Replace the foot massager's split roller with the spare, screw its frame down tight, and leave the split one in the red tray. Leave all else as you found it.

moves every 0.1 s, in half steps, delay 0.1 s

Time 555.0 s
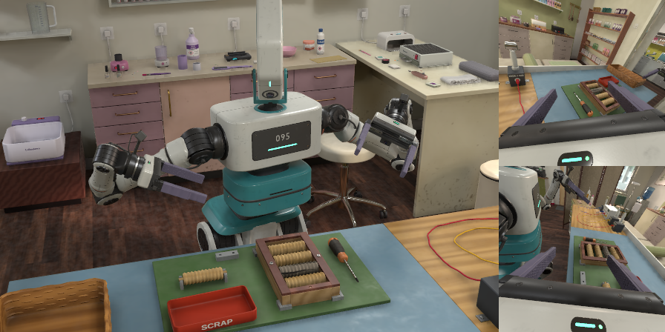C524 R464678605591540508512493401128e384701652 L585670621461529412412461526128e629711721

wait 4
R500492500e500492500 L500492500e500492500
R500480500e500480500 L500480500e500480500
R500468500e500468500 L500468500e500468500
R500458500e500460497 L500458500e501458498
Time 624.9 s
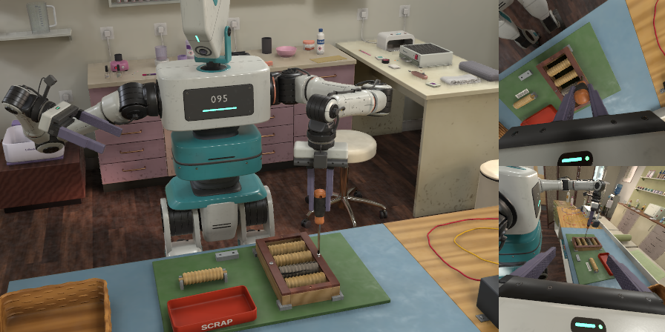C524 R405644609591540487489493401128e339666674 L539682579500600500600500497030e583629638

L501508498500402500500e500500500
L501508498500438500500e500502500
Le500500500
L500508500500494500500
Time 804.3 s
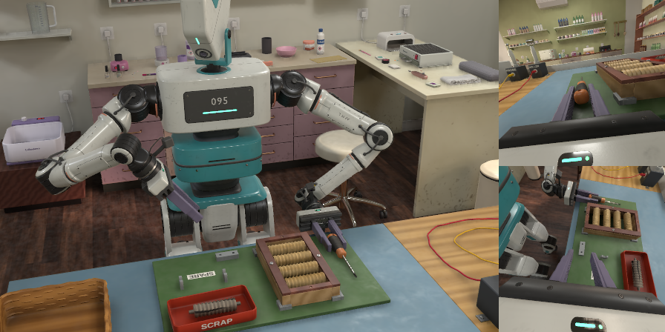C524 R460691593560579515524500403043e361671616 L555725601524505403403500476044e595672677

hold
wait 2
L500496500
L502490501
L507478500502500501500
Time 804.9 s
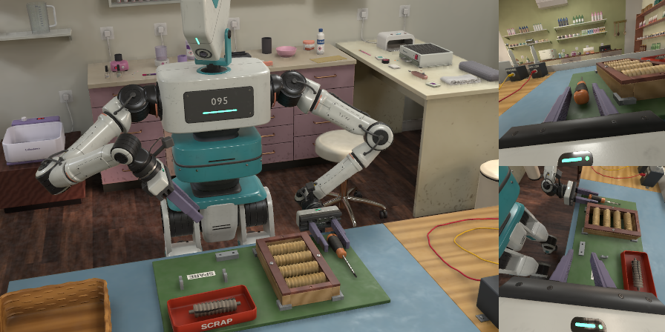C524 R460691593560579515524500403043e361671616 L555724601524506403403500476052e595672677

L513468499504500501500
L526456498507500500500
L538446498509500501500
L550438499513500502500
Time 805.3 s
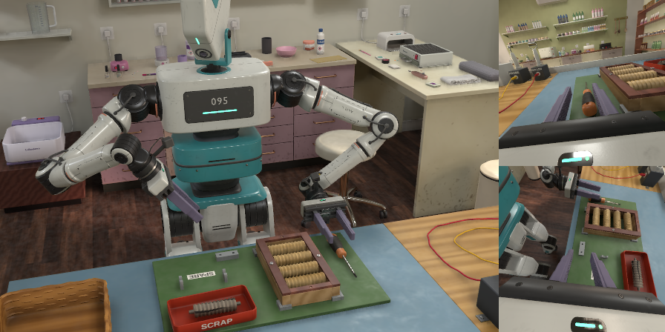C524 R460691592560579515524500403043e361671616 L559716601524510403403500476052e599665682

L556436500515500503500
L552442500514500505500
L543454501512500504500
L530468499
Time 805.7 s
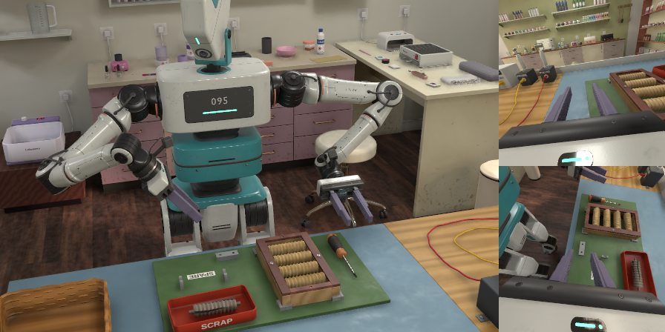C524 R460691593560579515524500403043e361671616 L571703601523521405403500476052e604646699

L517480500504502501500
L507492500
L503498500500500500500
hold
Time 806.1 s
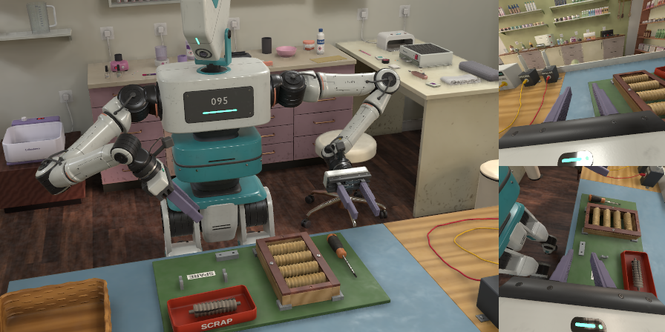C524 R460691593560579515524500403043e361671616 L574699601522525406403500477052e603640708

hold
hold
hold
hold
